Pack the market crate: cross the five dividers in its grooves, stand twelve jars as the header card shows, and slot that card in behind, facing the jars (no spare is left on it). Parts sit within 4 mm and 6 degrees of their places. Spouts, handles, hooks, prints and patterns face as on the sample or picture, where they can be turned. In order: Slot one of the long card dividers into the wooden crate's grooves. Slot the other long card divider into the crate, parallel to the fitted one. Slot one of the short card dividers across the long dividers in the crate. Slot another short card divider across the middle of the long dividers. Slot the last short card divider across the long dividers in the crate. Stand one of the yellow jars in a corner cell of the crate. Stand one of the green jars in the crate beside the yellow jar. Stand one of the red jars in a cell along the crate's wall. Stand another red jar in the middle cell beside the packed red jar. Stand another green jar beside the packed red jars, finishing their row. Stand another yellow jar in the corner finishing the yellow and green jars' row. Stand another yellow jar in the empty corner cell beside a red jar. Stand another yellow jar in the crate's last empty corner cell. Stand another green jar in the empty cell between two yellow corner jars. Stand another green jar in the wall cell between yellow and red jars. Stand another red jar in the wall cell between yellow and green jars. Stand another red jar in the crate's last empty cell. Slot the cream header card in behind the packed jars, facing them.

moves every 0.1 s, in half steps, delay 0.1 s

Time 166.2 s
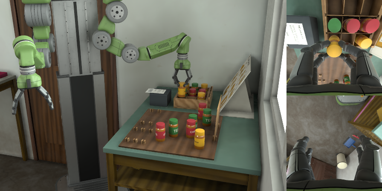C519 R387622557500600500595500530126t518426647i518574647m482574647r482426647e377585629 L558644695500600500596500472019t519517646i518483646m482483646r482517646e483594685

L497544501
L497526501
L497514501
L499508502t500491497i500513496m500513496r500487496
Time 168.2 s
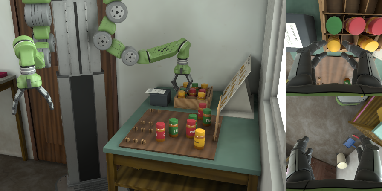C519 R387622557500600500595500530126t518426647i518574647m482574647r482426647e377585629 L559648694500600500596500473040t519528647i518472647m482472647r482528646e483596684

L524490420500476500500
L529496406499472502500
L530498400499472502500
L530498400500472500500
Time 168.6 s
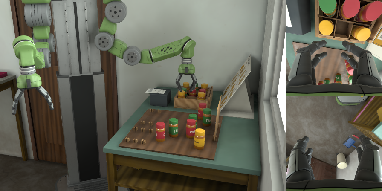C519 R387622557500600500595500530126t518426647i518574647m482574647r482426647e377585629 L564645679500600500599500488040t519528647i518472647m482472647r482528646e488596682

L529498399498472499500
L529498402498472499500
L529498402498472499500
L530498400498472499500
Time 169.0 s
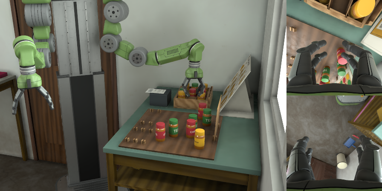C519 R387622557500600500595500530126t518426647i518574647m482574647r482426647e377585629 L571645658499600501600501508040t519528647i518472647m482472647r482528646e497596675

L530498400498474499500
L530498400498474499500
L528498403498472499500
L527498412499472497500
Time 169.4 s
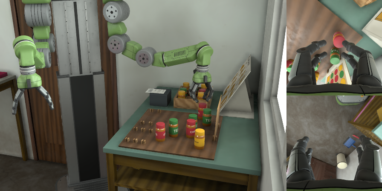C519 R387622557500600500595500530126t518426647i518574647m482574647r482426647e377585629 L577645637499600501596501527040t519528647i518472647m482472647r482528646e508594666

L519498436498472496500
L512496460497474498500
L504496483498484499500
L499496497498494499500
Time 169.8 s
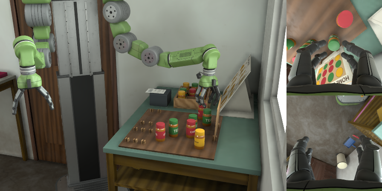C519 R387622557500600500595500530126t518426647i518574647m482574647r482426647e377585629 L582645622500600501589500546040t519528647i518472647m482472647r482528646e514591658

hold
hold
L499512502
L499524502
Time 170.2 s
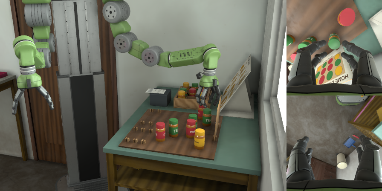C519 R387622557500600500595500530126t518426647i518574647m482574647r482426647e377585629 L582645622500600500587500549040t519528647i518472647m482472647r482528646e515591658

L496534502
L498536503t500497500i500503500m500503500r500498501
L498528503t500491500i500509500m500509500r500493501e498502499
L499516502t500487500i500513500m500512500r500489501
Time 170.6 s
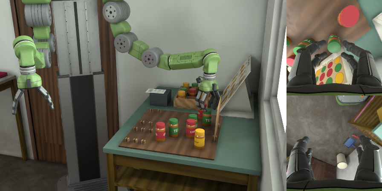C519 R387622557500600500595500530126t518426647i518574647m482574647r482426647e377585629 L582652622500600500588500548039t519527647i518472647m482473647r482528646e514593658

L497506501t500492500i500512500m500511500r500487500
L496504502t500494500i500506500m500506500r500494500
Lt500497499i500503499m500503499r500498499
Lt500492497i500510496m500510496r500491496
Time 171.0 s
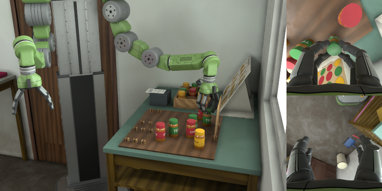C519 R387622557500600500595500530126t518426647i518574647m482574647r482426647e377585629 L583654622500600500587500548021t519518648i518481648m482481648r482519648e514593658

Lt500487495i500518493m500517493r500483493
Lt499484493i500521491m500521491r500480491
Li500521491
L497500501
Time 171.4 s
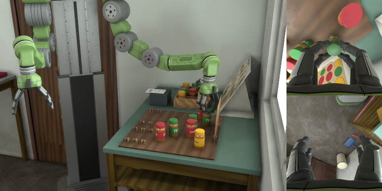C519 R387622557500600500595500530126t518426647i518574647m482574647r482426647e377585629 L583654622500600500587500548017t519516646i518483646m482483646r482517646e514593658

L497496501r500482493
L497484501
L499464502
L498430503
L497404508500502500500
